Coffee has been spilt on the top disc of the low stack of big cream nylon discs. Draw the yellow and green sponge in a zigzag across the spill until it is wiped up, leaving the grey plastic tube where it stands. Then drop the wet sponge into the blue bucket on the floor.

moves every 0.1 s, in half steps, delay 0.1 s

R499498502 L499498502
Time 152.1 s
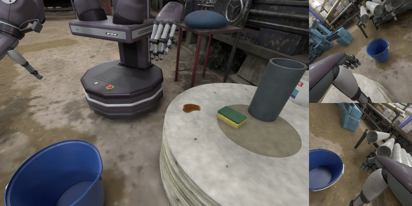C535 R388561363500600500453500412114t515476637i521609641m504609641r487610636l472611618e388443456 L508543394500600500547500588114t515524637i521391641m504391640r487390636l472389618e525418475

L506502499500498500500
L515508497498492499500
L533520491498484499500
L551530485498474496500
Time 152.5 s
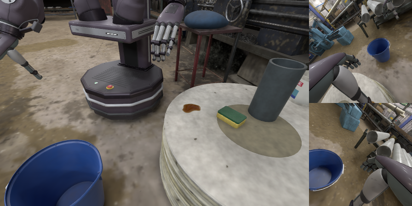C535 R388561363500600500453500412114t515476637i521609641m504609641r487610636l472611618e388443456 L510545393500600500543500590114t515524637i521391641m504391640r487390636l472389618e526418473

L566540479498468496500
L575544478498464496500
L577548478498462496500
L584550476497460495500e514530442
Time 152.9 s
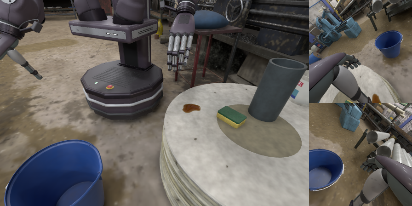C535 R388561363500600500453500412114t515476637i521609641m504609641r487610636l472611618e388443456 L523553389502600500523500597114t515524637i521391641m504391640r487390636l472389618e526420463

L588554474498458493500e520538441
L590556475498458493500e526544443
L590556475499458494500e529548446
L590556475498458493500e537554455
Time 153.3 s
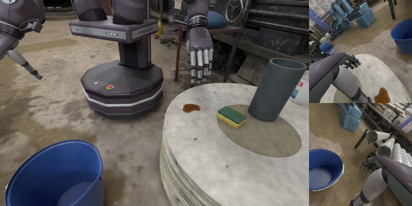C535 R388561363500600500453500412114t515476637i521609641m504609641r487610636l472611618e388443456 L539563384505600499497501600114t515524637i521391641m504391640r487390636l472389618e530428454

L590556475498456493500e542562465
L588558474498456493500e545568470
L588556474498456496500e546572475
L588556471498458496500e546576478
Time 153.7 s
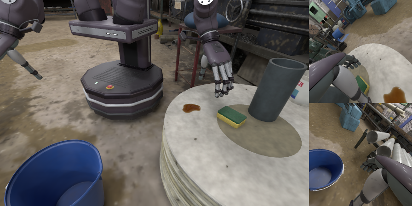C535 R388561363500600500453500412114t515476637i521609641m504609641r487610636l472611618e388443456 L555573379509600500471502596114t515524637i521391641m504391640r487390636l472389618e538439448

L586554474497458495500e545578483
L580550475497460495500e543576489
L569544479498466496500e541572497
L554532485498474496500e536562503
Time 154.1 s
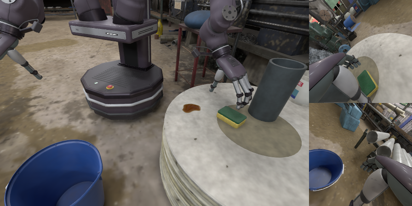C535 R388561363500600500453500412114t515476637i521609641m504609641r487610636l472611618e388443456 L570583374511599502448504585114t515524637i521391641m504391640r487390636l472389618e546453445

L534520489498484499500e526546506
L519508495498492499500e516526508
hold
L500498500
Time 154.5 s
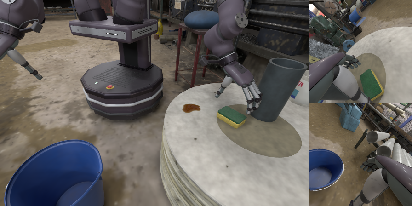C535 R388561363500600500453500412114t515476637i521609641m504609641r487610636l472611618e388443456 L574586373511599502442505581114t515524637i521391641m504391640r487390636l472389618e549458447

hold
hold
hold
hold
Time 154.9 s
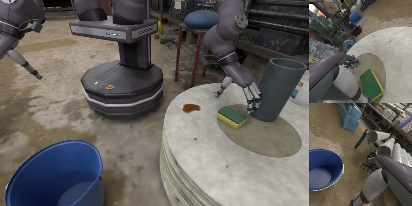C535 R388561363500600500453500412114t515476637i521609641m504609641r487610636l472611618e388443456 L574586373512599502442505581114t515524637i521391641m504391640r487390636l472389618e549458447

L499496502
L499494502
hold
hold
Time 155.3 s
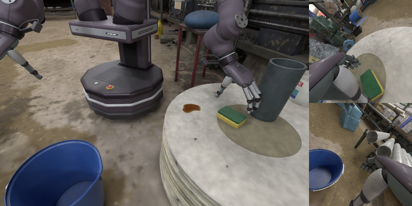C535 R388561363500600500453500412114t515476637i521609641m504609641r487610636l472611618e388443456 L574586373512599502442505581114t515524637i521391641m504391640r487390636l472389618e549458447

hold
L504510501497500503500e512516510
L511522499495498506500t500499500r500502500l500501501e526538522
L520540498491498511500t500495502i500503501m500502500e537560530
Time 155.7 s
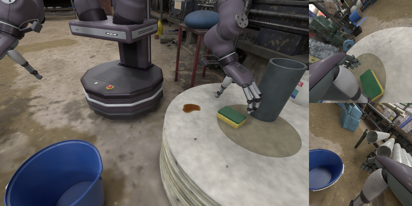C535 R388561363500600500453500412114t515476637i521609641m504609641r487610636l472611618e388443456 L575587373510599501442505581114t515524638i521391641m504391640r487390636l472389618e551460448

L522548495489498514500t500497501i500503500m500503500r500503500l500502501e539572532
L518552494491500511500i500503500m500503500e534574531
L511548496t500499500i500502499m500503500r500503500l500502501e528570528
L504542498r500502500e522564521
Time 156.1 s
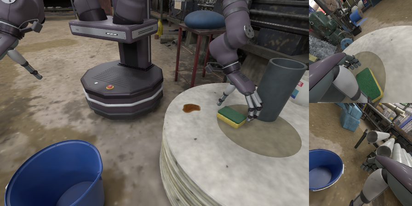C535 R388561363500600500453500412114t515476637i521609641m504609641r487610636l472611618e388443456 L578597371503600496441505581111t515521639i521395641m504394640r488394636l472391619e557473453

L502534501i500501500e516552515
L500522500
hold
hold
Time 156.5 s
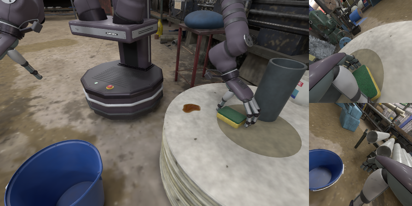C535 R388561363500600500453500412114t515476637i521609641m504609641r487610636l472611618e388443456 L578602371504600496441505581110t515520639i521395641m504395640r488395636l472392620e559479455

Lt500495501i500506500m500506500r500506500l500505501
Lt500485501i500512500m500512500r500512500l500514501
Li500512500m500512500r500512500e503510505
Lt500490500i500511500m500512500r500511500l500510499
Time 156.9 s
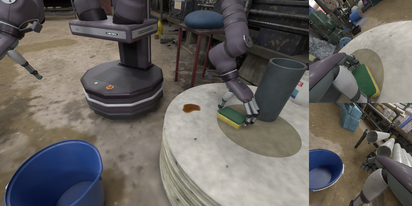C535 R388561363500600500453500412114t515476637i521609641m504609641r487610636l472611618e388443456 L578602371504600496441505581088t515508640i521405641m504405640r488405636l472405621e559480456

Lt500497501i500503500m500502500r500506500l500503499
Lt500490501i500506500m500503500r500506500l500504500
Lt500485501i500508500m500504500l500503500
Lr500504500e503510505
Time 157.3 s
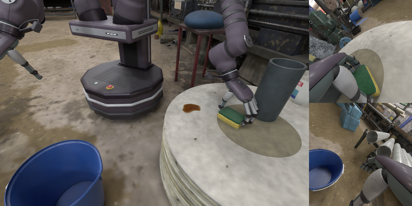C535 R388561363500600500453500412114t515476637i521609641m504609641r487610636l472611618e388443456 L578602371504600496441505581079t516504640i521411641m504409641r488411636l472411621e559480456

Lt500488500i500507499m500504499r500504500l500502500
Lt500489500i500507499m500505499r500505500l500503500
Lt500489500i500507500r500505500l500503500
Lt499493500m500504500r500505500l500503500
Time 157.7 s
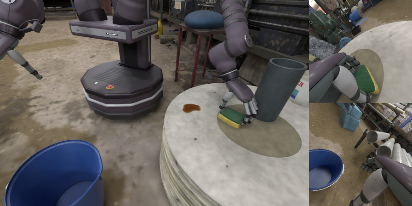C535 R388561363500600500453500412114t515476637i521609641m504609641r487610636l472611618e388443456 L578602371504600496441505581069t516498640i521415640m504413640r487414636l472414620e560481457

Lt499496500i500504500r500505500l500503500
L500500503t499497500i500503500
Lt500498500i500502500r500504500
Lt500497500
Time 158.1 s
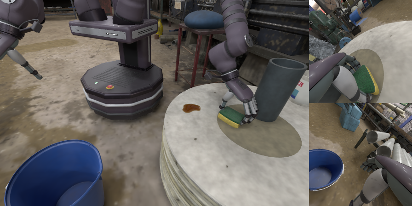C535 R388561363500600500453500412114t515476637i521609641m504609641r487610636l472611618e388443456 L578602371504600496441505581072t515501640i521415641m504414640r487417636l472417620e560481457

Lt500497500i500501500m500501500
hold
L499496502t499497500
L496486505
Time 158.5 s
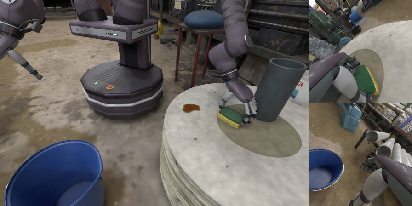C535 R388561363500600500453500412114t515476637i521609641m504609641r487610636l472611618e388443456 L578602371504600496441505581073t516502640i521414641m504414640r487417636l472417620e560481458

L491474508t499498500
L483462517i500502500
L473456527
L456470547
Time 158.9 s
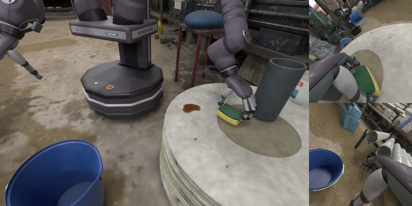C535 R388561363500600500453500412114t515476637i521609641m504609641r487610636l472611618e388443456 L576596374504600496441506581074t516503640i521414641m504414640r487418636l472417620e560476460

L442490561e513492554
L436506569
L440510564
L453510552
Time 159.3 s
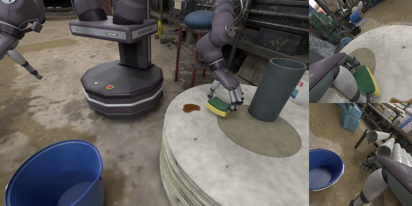C535 R388561363500600500453500412114t515476637i521609641m504609641r487610636l472611618e388443456 L565596385504600496441506581074t515503640i521414641m504414640r487418636l472417620e562475470

L467506535
L484502520
L492500509
hold
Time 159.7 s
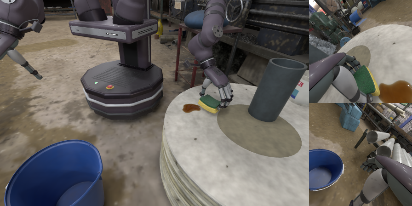C535 R388561363500600500453500412114t515476637i521609641m504609641r487610636l472611618e388443456 L561597389504600496441506581074t516503640i521414641m504414640r487418636l472417620e563476473

hold
hold
L500510500
L500524500
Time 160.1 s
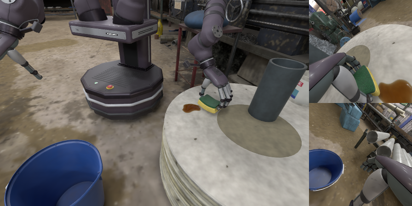C535 R388561363500600500453500412114t515476637i521609641m504609641r487610636l472611618e388443456 L561598389504600496441505581074t516503640i521414641m504414640r487418636l472417620e563477473

L499530502
L496524505
L481514520
L457506540
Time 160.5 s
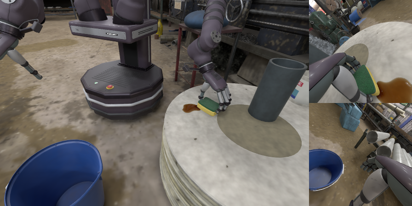C535 R388561363500600500453500412114t515476637i521609641m504609641r487610636l472611618e388443456 L560602390504600496441506581075t515503640i521413641m504414640r487417636l472417620e563481473

L435502561
L423500572
L423500569e505520545
L434500555
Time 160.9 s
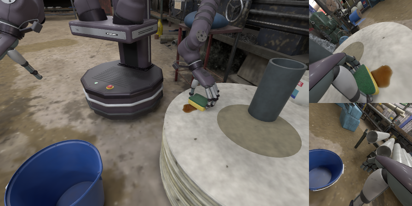C535 R388561363500600500453500412114t515476637i521609641m504609641r487610636l472611618e388443456 L548603401504600496441506581075t515503640i521413641m504414640r487417636l472417620e564483481

L467500515
L501500470
L527500429
L538498409
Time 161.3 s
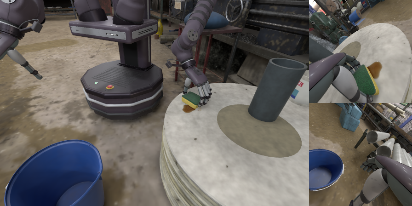C535 R388561363500600500453500412114t515476637i521609641m504609641r487610636l472611618e388443456 L546603398504600496441506581075t515503640i521414641m504414640r487417636l472417620e564485478

L539498408
L531498424
L503498468
L470498514
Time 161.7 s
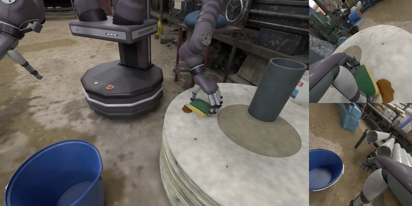C535 R388561363500600500453500412114t515476637i521609641m504609641r487610636l472611618e388443456 L551603385504600496441505581075t515503640i521414641m504414640r487417636l472417620e563485469

L440498552e506516531
L425498570
L423500572
L435500558
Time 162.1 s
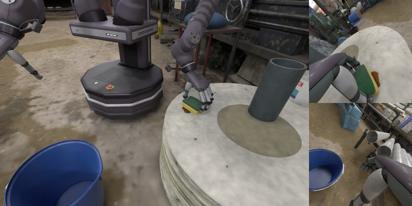C535 R388561363500600500453500412114t515476637i521609641m504609641r487610636l472611618e388443456 L540603395504600496441506581075t515503640i521413641m504414640r487417636l472417620e564487474

L467500515
L501500470
L526500431
L539498411
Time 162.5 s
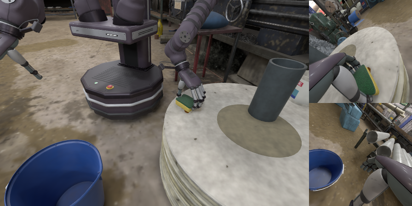C535 R388561363500600500453500412114t515476637i521609641m504609641r487610636l472611618e388443456 L538603392504600496441505581075t515503640i521414641m504414640r487417636l472417620e563488471

L541498409
L531498424
L503498468
L469498516e503514505
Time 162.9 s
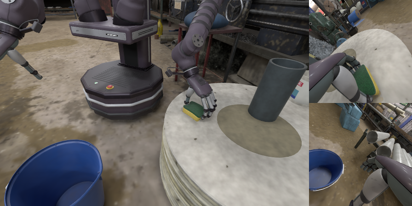C535 R388561363500600500453500412114t515476637i521609641m504609641r487610636l472611618e388443456 L543603379504600496441505581074t515503640i521414641m504414640r487417636l472417620e562488463

L440498552
L423500569
L425500570
L432496561
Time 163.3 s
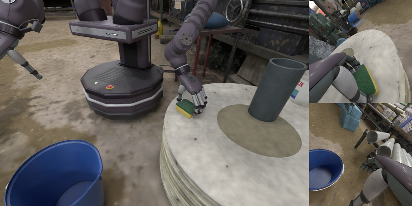C535 R388561363500600500453500412114t515476637i521609641m504609641r487610636l472611618e388443456 L532603389504600496441506581075t515503640i521413641m504414640r487417636l472417620e563491466

L453484539
L469468516
L471448494
L464436481e495468481
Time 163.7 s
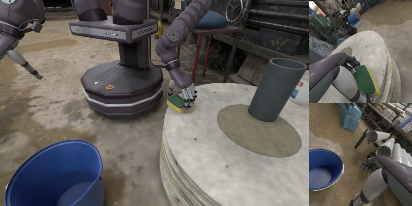C535 R388561363500600500453500412114t515476637i521609641m504609641r487610636l472611618e388443456 L525598393504600496441506581075t515503640i521413641m504414640r487418636l472417620e563489467

L459446477
L462464477
L474482484
hold
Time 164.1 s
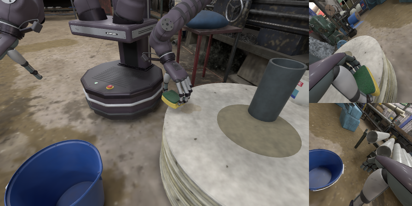C535 R388561363500600500453500412114t515476637i521609641m504609641r487610636l472611618e388443456 L518591389504600496441506581075t515503640i521413641m504414640r487418636l472417620e561487462

L496496499
hold
hold
L489500494499504502500
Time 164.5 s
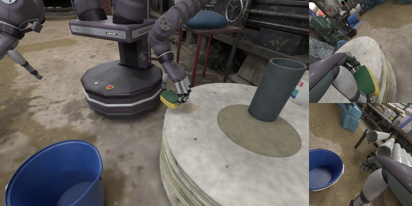C535 R388561363500600500453500412114t515476637i521609641m504609641r487610636l472611618e388443456 L518591388504600496441505581075t515503640i521413641m504414640r487418636l472417620e561487461

L476502485497510500500
L455504473494520501500
L437506464492528501500
L421508454490536500500
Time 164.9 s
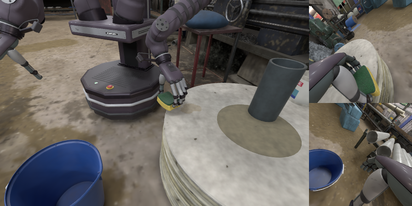C535 R388561363500600500453500412114t515476637i521609641m504609641r487610636l472611618e388443456 L511592384502600493450507586075t515503640i521413641m504414640r487418636l472417620e560489457

L412508446487540500500e481532451
L408508443487542500500e479534449
L405510443489542501500
L405510443489542501500
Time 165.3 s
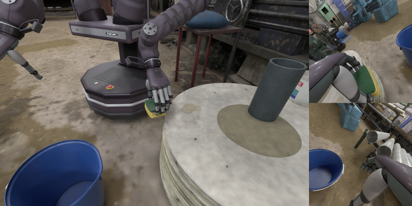C535 R388561363500600500453500412114t515476637i521609641m504609641r487610636l472611618e388443456 L495594373500599486473514595075t515503640i521413641m504414640r487418636l472417620e556494448

L405510443489544501500
L406510444487544500500
L408510443487542500500
L408510443489542501500
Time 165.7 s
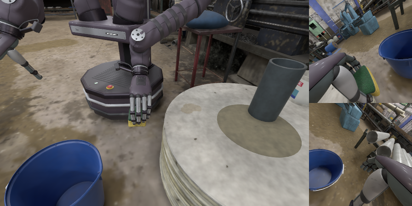C535 R388561363500600500453500412114t515476637i521609641m504609641r487610636l472611618e388443456 L478596362495598480499520598075t515503640i521413641m504414640r487418636l472417620e550498437

L406510441489542501500
L406508441487542503500
L408510443487542503500
L408510443489542501500
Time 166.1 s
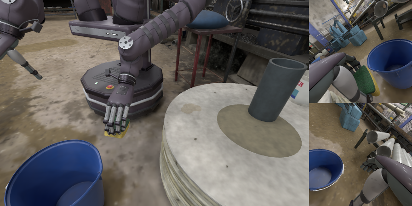C535 R388561363500600500453500412114t515476637i521609641m504609641r487610636l472611618e388443456 L461598351489596475524527593075t515503640i521413641m504414640r487418636l472417620e542501426

L408510443487542500500
L406508441487542500500
L409512441489542501500
L410516442489536501500
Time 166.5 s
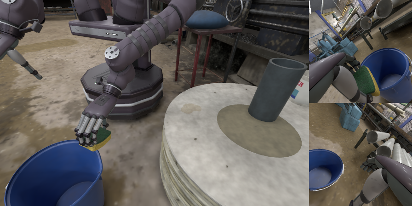C535 R388561363500600500453500412114t515476637i521609641m504609641r487610636l472611618e388443456 L444600340482594472548533581075t515503640i521413641m504414640r487418636l472417620e530502415

L415524446492526501500
L420532450494516501500
L426538455
L441534465
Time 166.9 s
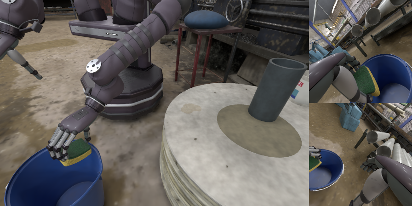C535 R388561363500600500453500412114t515476637i521609641m504609641r487610636l472611618e388443456 L429606331478593472558536573075t515503640i521413641m504414640r487418636l472417620e515507407

L458526476
L477512484
L489504494
hold
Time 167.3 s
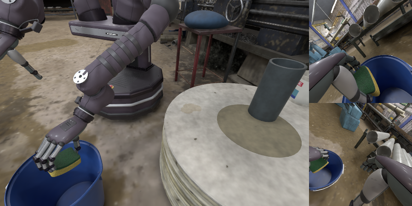C535 R388561363500600500453500412114t515476637i521609641m504609641r487610636l472611618e388443456 L423610327478593472558536573075t515503640i521413641m504414640r487418636l472417620e508510405

hold
hold
Lt500498500i500501500m500499500r500501500l500499501
Lt500504501i500495500m500494501r500493500l500491502
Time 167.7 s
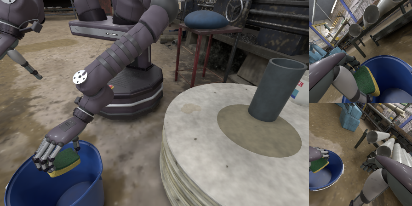C535 R388561363500600500453500412114t515476637i521609641m504609641r487610636l472611618e388443456 L423610327478593471557536573075t515503640i521413641m504414640r487418636l472417621e508511405

Lt500511500i500489500m500488500r500484500l500486501
Lt500511500i500488500m500488500r500483499l500485500
Lt500508499i500491499m500492499r500488499
Lt500503500i500496500r500495499l500495499
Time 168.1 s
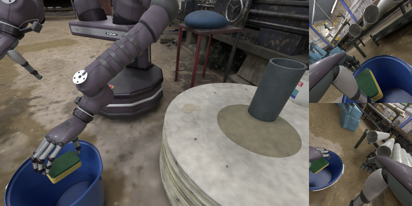C535 R388561363500600500453500412114t515476637i521609641m504609641r487610636l472611618e388443456 L423610327478593471557536573101t515516640i521400641m504400640r487399636l472399622e508511405

Li500499500m500499500r500499500l500497499
hold
L502492501t500501500i500499500m500499500r500499500l500497500
L505482504m500499500
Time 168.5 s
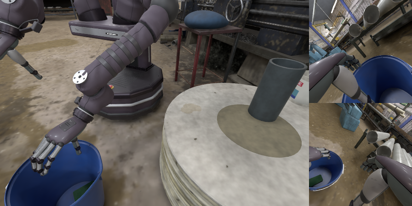C535 R388561363500600500453500412114t515476637i521609641m504609641r487610636l472611618e388443456 L423610327478593471557536573104t515518640i521399641m504399640r487398636l472395621e508510405

L509464508t500503499i500497500m500496500r500496500
L514446511i500497500l500498499
L520430516t500504499i500495500m500495500r500495500l500496498
L532418524
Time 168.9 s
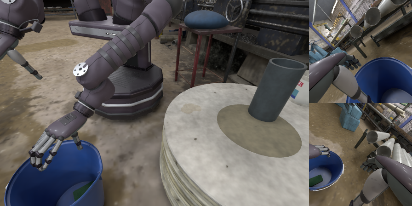C535 R388561363500600500453500412114t515476637i521609641m504609641r487610636l472611618e388443456 L426602329478593471557536573111t515521639i521395641m504395640r487394636l472393620e512503405

L540416530t500503499i500496500m500496500r500497500l500496498
L542424531i500498500l500498499
L535440526t500502499r500498500
L526456519
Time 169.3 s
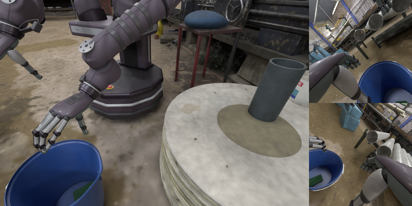C535 R388561363500600500453500412114t515476637i521609641m504609641r487610636l472611618e388443456 L433588334478593471557536573114t515524638i521391641m504391640r487391636l472389618e521491409

L515472513
hold
hold
L499496502
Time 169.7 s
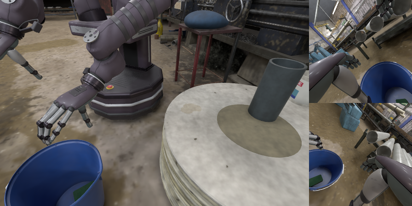C535 R388561363500600500453500412114t515476637i521609641m504609641r487610636l472611618e388443456 L435585335478593471557536574114t515525637i521391641m504391640r487390636l472389618e523487410

hold
hold
hold
hold
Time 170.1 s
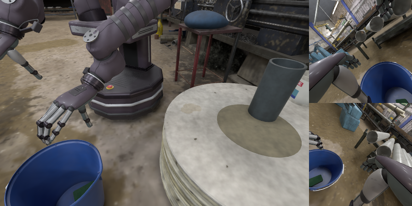C535 R388561363500600500453500412114t515476637i521609641m504609641r487610636l472611618e388443456 L435585335478593471557536573114t515525637i521391641m504391640r487390636l472389618e523487410

hold
hold
hold
hold
